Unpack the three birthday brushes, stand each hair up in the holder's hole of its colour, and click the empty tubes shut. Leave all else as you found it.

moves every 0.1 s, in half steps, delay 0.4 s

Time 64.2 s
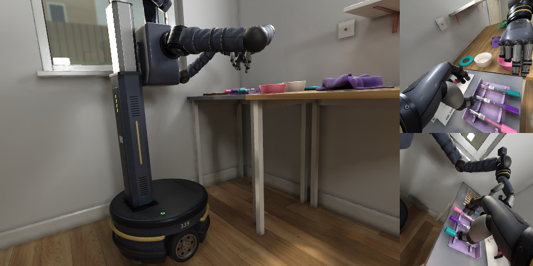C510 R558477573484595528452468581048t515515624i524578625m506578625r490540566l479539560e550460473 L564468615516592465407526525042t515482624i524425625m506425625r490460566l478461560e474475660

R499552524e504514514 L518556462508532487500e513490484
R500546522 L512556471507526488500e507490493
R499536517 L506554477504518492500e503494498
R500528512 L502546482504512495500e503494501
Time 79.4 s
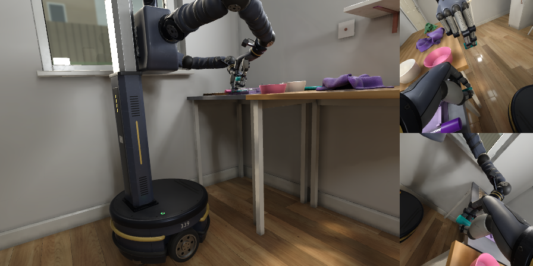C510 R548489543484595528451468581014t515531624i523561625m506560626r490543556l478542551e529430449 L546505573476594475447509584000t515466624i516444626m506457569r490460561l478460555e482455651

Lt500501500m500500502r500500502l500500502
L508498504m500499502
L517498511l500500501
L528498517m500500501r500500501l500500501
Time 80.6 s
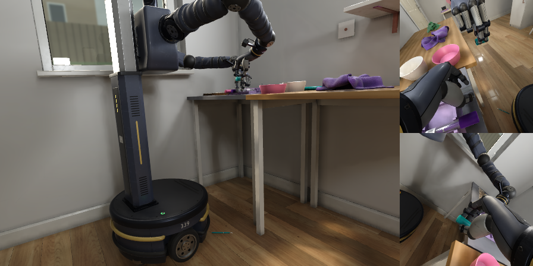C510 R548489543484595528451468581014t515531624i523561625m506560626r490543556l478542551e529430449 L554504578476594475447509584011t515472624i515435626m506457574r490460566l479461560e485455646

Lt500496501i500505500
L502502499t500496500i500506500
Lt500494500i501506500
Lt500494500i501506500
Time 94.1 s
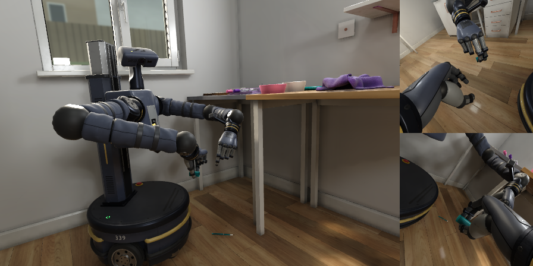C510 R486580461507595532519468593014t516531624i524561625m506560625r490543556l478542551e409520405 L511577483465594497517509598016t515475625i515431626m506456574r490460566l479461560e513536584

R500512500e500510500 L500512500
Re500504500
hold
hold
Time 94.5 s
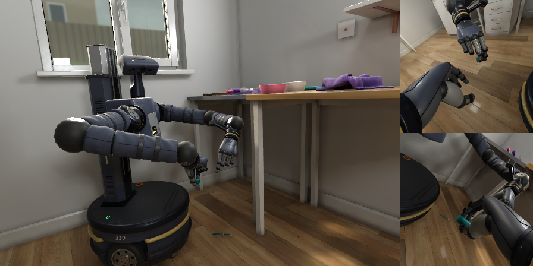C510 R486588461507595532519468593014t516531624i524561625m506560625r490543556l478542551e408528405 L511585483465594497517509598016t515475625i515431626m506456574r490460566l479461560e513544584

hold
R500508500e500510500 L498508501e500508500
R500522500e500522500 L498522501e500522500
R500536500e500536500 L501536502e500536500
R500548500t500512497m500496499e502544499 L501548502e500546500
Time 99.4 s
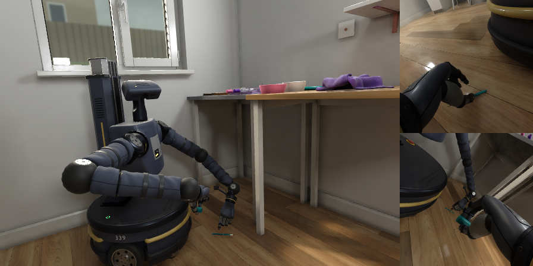C510 R486617461507595532519468593014t515531625i524561625m506560626r490543556l478542551e408557405 L515692548465594502521506598015t515474625i515433626m506456574r490460566l479461560e495608620

hold
L500508500t500495500i500504500
L500518500t500495499i500506499
L499526498t500497500i500504500
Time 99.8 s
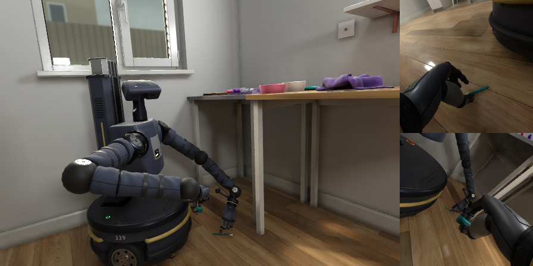C510 R486617461507595532519468593014t515531625i524561625m506560626r490543556l478542551e408557405 L516696548465594502521506598015t515474625i515433626m506456574r490460566l479461560e494611616

L500528500t500497499i501505499
L500524500502502499500t499500500i500499500
Rm500494497 L500518500i500499500
L500512500500500500500t500501500
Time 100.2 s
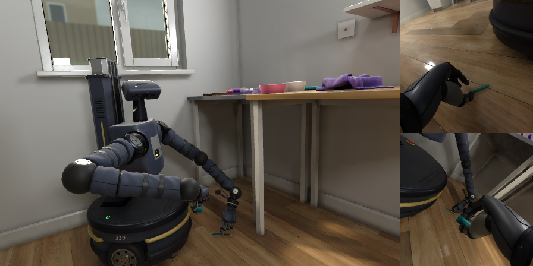C510 R486617461507595532519468593014t515531625i524561625m506560626r490543556l478542551e408557405 L516698548466594502521506598010t515471625i515436626m506456574r490460566l479461560e494611615

L499510503
L498510501
Lt498501501
Lt497501501
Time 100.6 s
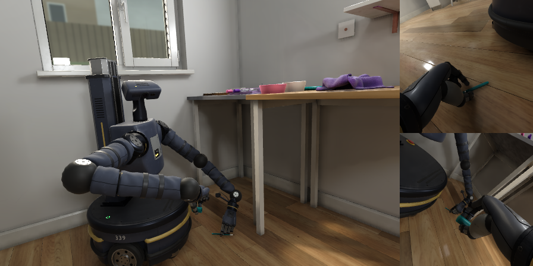C510 R486617461507595532519468593014t515531625i524561625m506560626r490543556l478542551e408557405 L516703548466594503521505598008t516469624i516437625m506456575r490460566l479461560e493614610

hold
Lt497498501i500504500
L495508503t497496500i500505500
Lt498496500i501505500
L495506503t498494500i501506500e503498501
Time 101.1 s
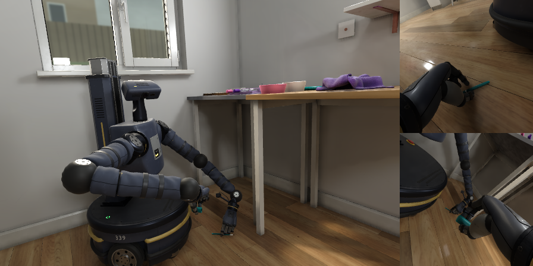C510 R486617461507595532519468593014t516531625i524561625m506559626r490543556l478542551e408557405 L517703548466594503521505598007t517469624i516437625m506456575r490460566l479461560e493614609

Li501505500e503498501
Lt498494500i500506500
Lt498492499i500505499
Lt498491499
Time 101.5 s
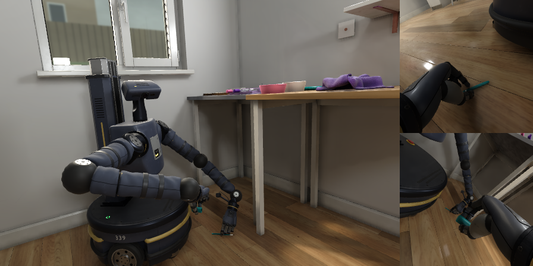C510 R486617461507595532519468593014t516531625i524561625m506559626r490543556l478542551e408557405 L517703548466594503521505598004t517467625i516441626m506456575r490460566l479461560e493614610

Lt499492497i501504498m500500499l500500499
Lt499489496i501507498m500500497r500500497l501500497
hold
Lt499489497m500500497r500500497
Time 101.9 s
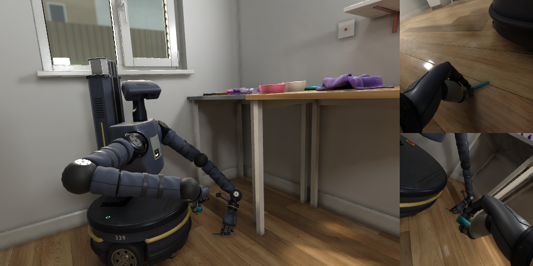C510 R486617461507595532519468593014t516531625i524561625m506559626r490543556l478542551e408557405 L517702548466594503521504598000t517465626i516448626m506456575r490460566l479461560e494613610

L496502501t499491497i501507497m500500497r500500497l501500497
L496498501m500500497
L497494499t499493498i501508497m500500497r500500497
L498490501t500493498i501505498m500500497l500499498
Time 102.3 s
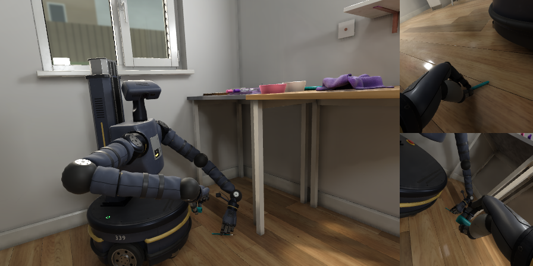C510 R486617461507595532519468593014t516531625i524561625m506559626r490543556l478542551e408557405 L517703548466594503521505598000t517462625i517448626m506456572r490460563l479461557e494613610

L498484501m500500497r500499498
L500480500t500494498m500500497
L500478500t500493498l500499499
L500480500r499499499
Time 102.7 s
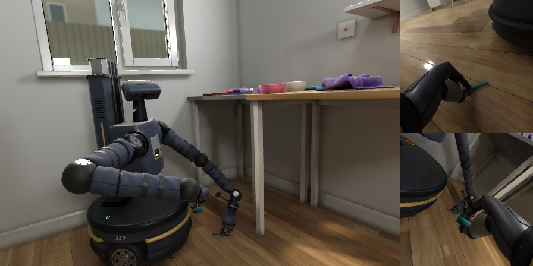C510 R486617461507595532519468593014t516531625i524561625m506559626r490543556l478542551e408557405 L516702548466594503521505598000t516460624i517450625m506456568r490460560l479461554e494613611

L501484502l500499499
Li501507498r499499499
Lm500499500r500499499
L499498498t500497499i500504499m500500501r500499500l500500501
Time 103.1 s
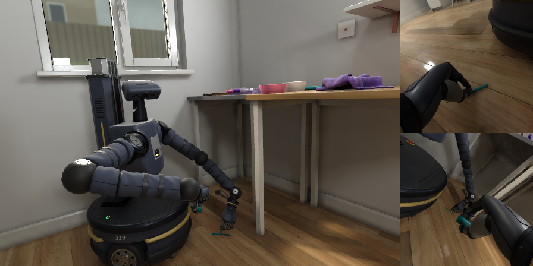C510 R486617461507595532519468593014t516531625i524561625m506559626r490543556l478542551e408557405 L516697548466594503521505598000t515460624i517449625m506456565r491459559l479460553e494611615

Lt501496499i501505499m500500502r500500501
Li501504499r500500502l500501502
Lm500500502
Lt500501500i499494501
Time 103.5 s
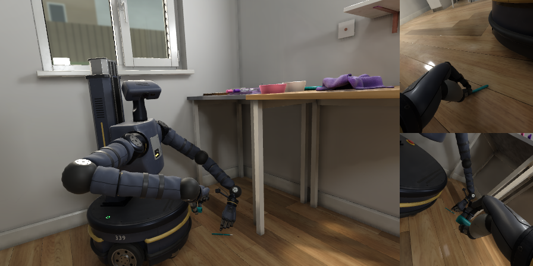C510 R486617461507595532519468593014t516531625i524561625m506559626r490543556l478542551e408557405 L516696548466594503521505598000t515459624i517449625m506456565r490459558l479459552e495610616

Lt499518503i498476504m500500503r500500501
Lt500530502i498456501m500501505r500500502l501500502
Lt501540500i499452498m500500506r500499503l500500503
Lt501536496i500468496m500500502r500499504
Lt500525496m500500502r500500502
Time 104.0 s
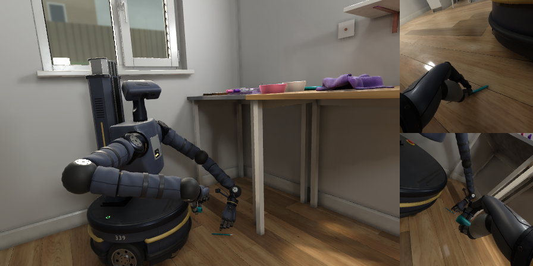C510 R486617461507595532519468593014t516531625i524561625m506559626r490543556l478542551e408557405 L516696548466594503521505598000t515461625i517449626m506456567r490458560l478460554e495610616

Li500492498r500500502l500500502
Lr500501501
Lm500500501
Lt500495501i500504501r500502502l501501501
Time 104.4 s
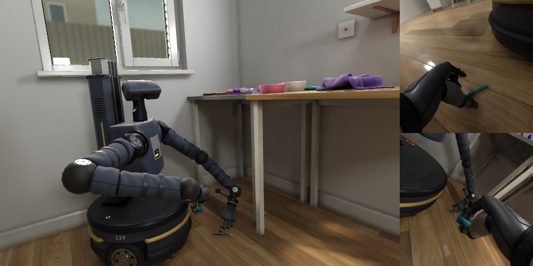C510 R486617461507595532519468593014t516531625i524561625m506559626r490543556l478542551e408557405 L516696548466594503521505598048t515494627i515406627m506456573r490458562l478460556e495610616

L502502499t500487501i500512501l501501501
L502502499501500497500t500485500i500512501
Lt500487495i500509499
L503500501501500494500t500488489i500509490
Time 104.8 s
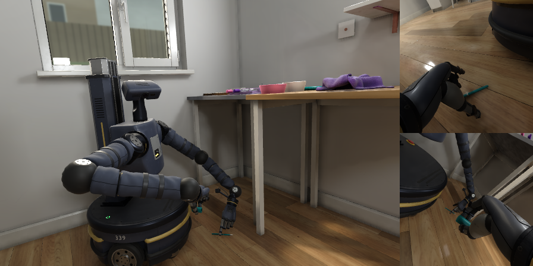C510 R486617461507595532519468593014t516531625i524561625m506559626r490543556l478542551e408557405 L516696548466594503521505598071t515512623i515396624m506457574r490459565l478460559e495610616

L503502501501500494500t501488484i500511484
L502502499501500494500t501489487i501510484
L502504499501500494500t501488492i501509490
L502502499501500494500t501490497i502510497
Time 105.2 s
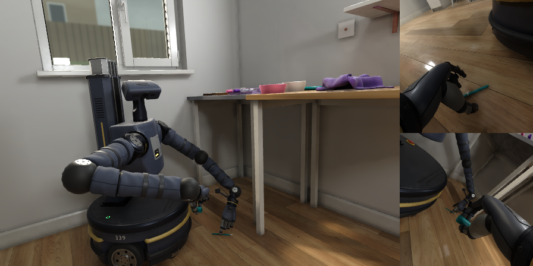C510 R486617461507595532519468593014t516531625i524561625m506559626r490543556l478542551e408557405 L516696548467594503521505598048t515496623i515409626m506457574r490460566l479461560e495610616

L501502502501500494500t501488499i501510499
L503502501501500494500t500495499i500503499
L502502499501500494500t500491496i501510495m500500498r500499498l500500498
L502502499501500494500t500502500i501505500m500499500r500499500l501500500
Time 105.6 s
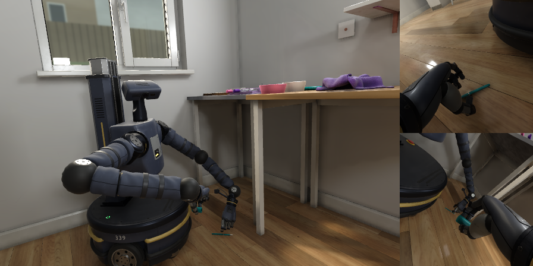C510 R486617461507595532519468593014t516531625i524561625m506559626r490543556l478542551e408557405 L517696548470595503521503598029t516483608i516422609m506457574r490460566l479461560e495610617

L502504499501498494500t500502501i500503501m500500501l500500501
L502504499t501502502i500500503m500500501r500500501l500500501
L502504499501500497500t501498500i500500501
L503506498t501488496i502512495m500500498r500500498l500500498
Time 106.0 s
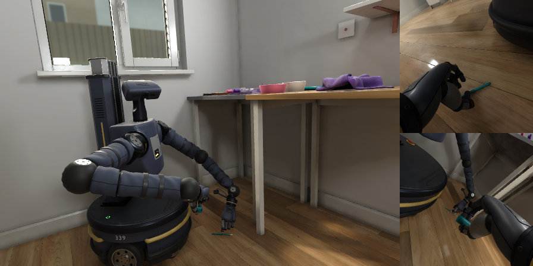C510 R486617461507595532519468593014t516531625i524561625m506559626r490543556l478542551e408557405 L518697548475597504521501598012t517471605i517432606m506457574r490460566l479461559e495609618

L503506498t500498500i500501500m500499500r500501500l501500500
L504506499m500500501
L504506499m500500501r500500501l500500501
L504508499
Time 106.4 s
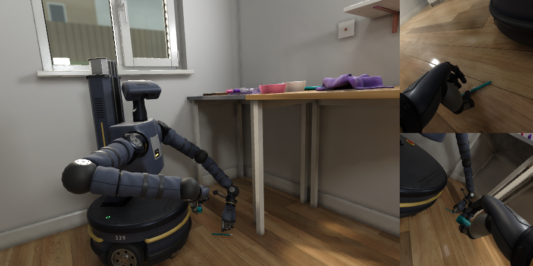C510 R486617461507595532519468593014t516531625i524561625m506559626r490543556l478542551e408557405 L518698548478597505521500598010t518471606i518436608m506457574r490459566l479461560e495609619

L504508499
L504506499
L503504498
hold
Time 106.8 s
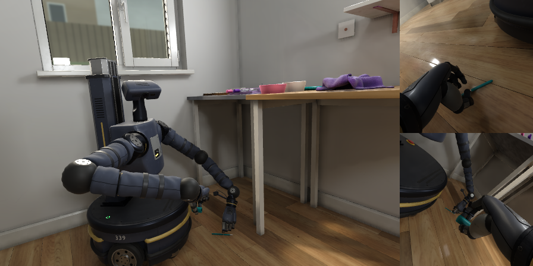C510 R486617461507595532519468593014t516531625i524561625m506559626r490543556l478542551e408557405 L519699547478597505521500598007t518469606i518437608m506456574r490460566l479461560e495610617

hold
L500500500
hold
hold
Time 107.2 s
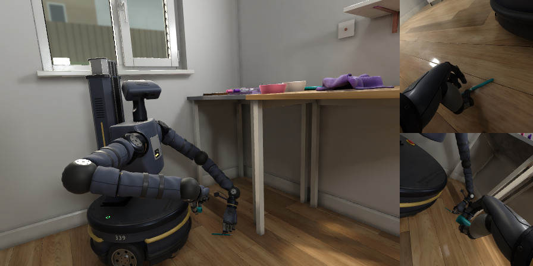C510 R486617461507595532519468593014t516531625i524561625m506559626r490543556l478542551e408557405 L520701547478597505521500598008t518469606i518437608m506456574r490460566l478461560e494611615

L498506501
L498514501
L496520501499500498500
L496522501
L496522501
L499516498
L500512500
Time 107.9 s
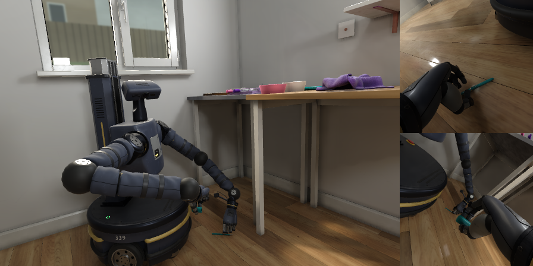C510 R486617461507595532519468593014t516531625i524561625m506559626r490543556l478542551e408557405 L520702547478597505521500598008t518469606i518437608m506456574r490460566l478461560e494612614

L500508500
hold
hold
hold
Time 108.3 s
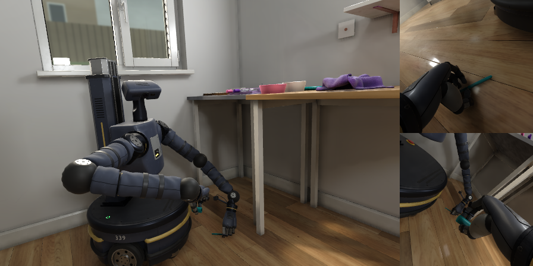C510 R486617461507595532519468593014t516531625i524561625m506559626r490543556l478542551e408557405 L519707547479598505521500598008t518469606i518437608m506456574r490460566l478461560e492614612

L501502502t500495500i501505500
L501504502
Li500505500
Li500505500
L497504499i500505500
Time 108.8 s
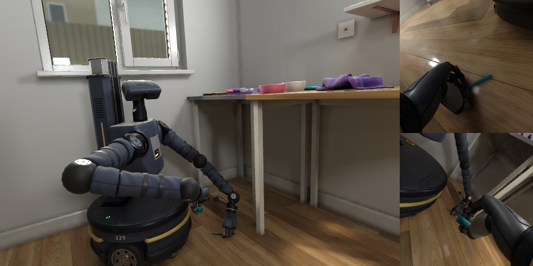C510 R486617461507595532519468593014t516531625i524561625m506559626r490543556l478542551e408557405 L519708547479598505521500598008t518469606i518437608m506456574r490460566l478461560e492615611

Lt499498500i500505500e503496498
Lt500497500i501505500
Lt500500499i500501499
Lt500498498i500503498m500500498r500500498l501500498
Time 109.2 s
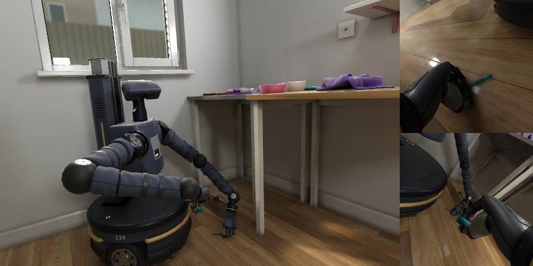C510 R486617461507595532519468593014t516531625i524561625m506559626r490543556l478542551e408557405 L519708547479598504521500598000t518465606i518443608m506457574r490460566l478461560e492615611

Lm500500497r500500497
R500500500 Lt501497499i501504499m500500497l501500497
Lm500500497r500500497
L499500503t500497499m500500497r500500497l500500497
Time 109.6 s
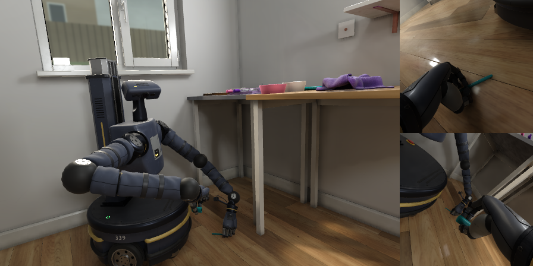C510 R486617461507595532519468593014t516531625i524561625m506559626r490543556l478542551e408557405 L519708547479598504521500598000t518465606i519445608m506457574r490460566l478461560e493614611

L499496503t500496499m500500497r500500497
L499492503m500500497r500500497l500500498
L500488500i500504498m500500497l500499498
L500484500t500497499i500503498r500499498
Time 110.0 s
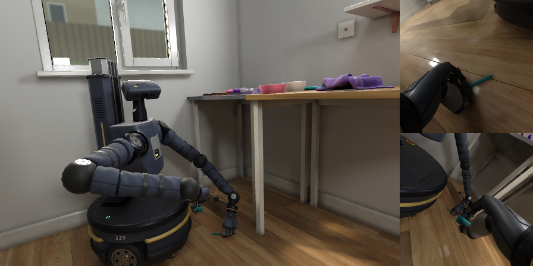C510 R486617461507595532519468593014t516531625i524561625m506559626r490543556l478542551e408557405 L519708547479598504521500598000t518465606i519446607m506456571r490460563l479461557e493614611

L500482500t500498499r499498499
L500480500i500502499m500500501r499499500l500500501
L500480500r500499501
L500482500m500500502
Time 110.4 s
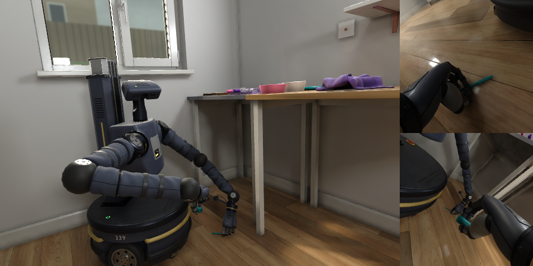C510 R486617461507595532519468593014t516531625i524561625m506559626r490543556l478542551e408557405 L519706547479598505521500598000t518464606i519446608m506456566r490460559l479460554e493613612

L500484500
L500488500
hold
hold
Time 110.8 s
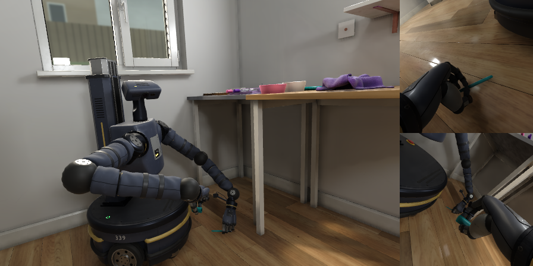C510 R486617461507595532519468593014t516531625i524561625m506559626r490543556l478542551e408557405 L519702547479598505521500598000t518464606i519446608m507456567r490459559l478460554e494611616

hold
L497494499
L493488500
L489478502
L485468503
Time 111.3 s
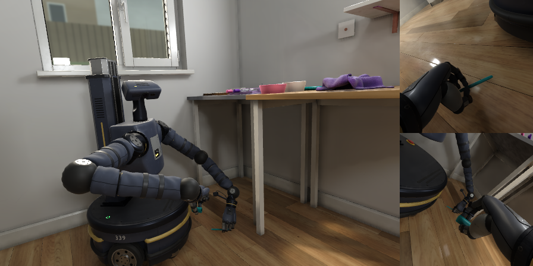C510 R486617461507595532519468593014t516531625i524561625m506559626r490543556l478542551e408557405 L519700547479598505521500598000t518464606i519446608m507456568r490458560l478460554e494610617

L481458500e509472535
L477450498500498500500
L480442492502496499500
L485438484504492495500
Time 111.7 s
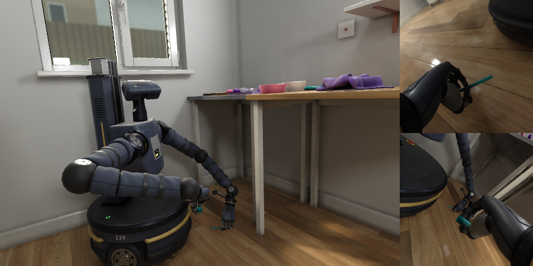C510 R486617461507595532519468593014t516531625i524561625m506559626r490543556l478542551e408557405 L518697547479598505521500598000t518464606i519446608m507456568r490458560l478460554e495609620

L490434473504490492500
L493432464505486489500
L500428457507484488500e532448494
L501428451508482487500e534448482
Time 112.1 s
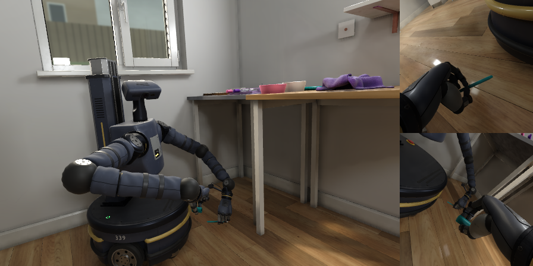C510 R486617461507595532519468593014t516531625i524561625m506559626r490543556l478542551e408557405 L513685546480598505519499598000t518464606i519446608m507456568r490458560l478460554e496603627

L502426448510482486500
L500426450510482486500
L502426448508480487500
L503428450508480487500
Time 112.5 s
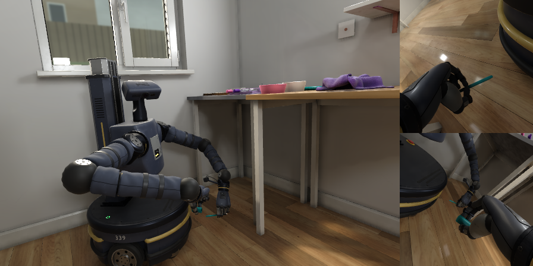C510 R486617461507595532519468593014t516531625i524561625m506559626r490543556l478542551e408557405 L513670539488599508508493599000t518464606i519446608m507456568r490458560l478460554e501593629

L503428450507482486500
L502426448509482485500
L500428450510480486500
L500432452508482487500
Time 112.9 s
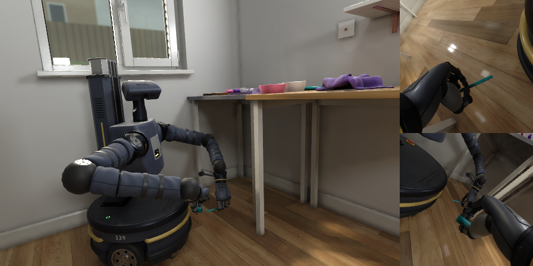C510 R486617461507595532519468593014t516531625i524561625m506559626r490543556l478542551e408557405 L513657529496599513495487599000t518464606i519446608m507456568r490458560l478460554e508584623

L502442460507486488500e514460445
L502452467505488489500
L502466477504490492500
L500478486502494496500
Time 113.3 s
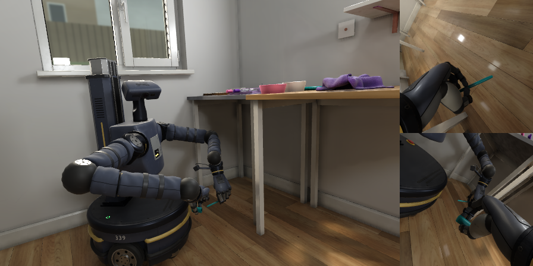C510 R486617461507595532519468593014t516531625i524561625m506559626r490543556l478542551e408557405 L514639517505598520478481596000t518464606i519446608m507456568r490458560l478460554e512577612

L500490493
L501496497
hold
hold
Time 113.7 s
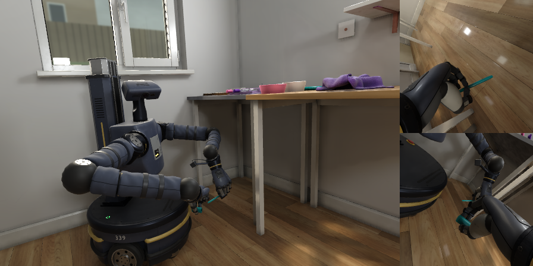C510 R486617461507595532519468593014t516531625i524561625m506559626r490543556l478542551e408557405 L515630512509597524469480593000t518464606i519446608m507456568r490458560l478460554e515570602

hold
R500494500e500494500 L500494500e501492497
R500484500e500482500 L500484500e501482497
R500470500e500470500 L500470500e499470498
R500460500e500460500 L500460500e499462498
R500452500e500454500 L500452500e500454500
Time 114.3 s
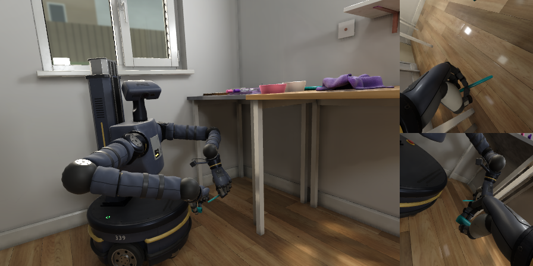C510 R486617461507595532519468593014t516531625i524561625m506559626r490543556l478542551e408557405 L515629511509596525468480593000t518464606i519446608m507456568r490458560l478460554e515569601

R498444501e498452501 L498444501e502450499
R500450500e498458501 L498452501e502456499
R500466500e500466500 L500466500e499466498
R500468500e500466500 L500468500e499466498
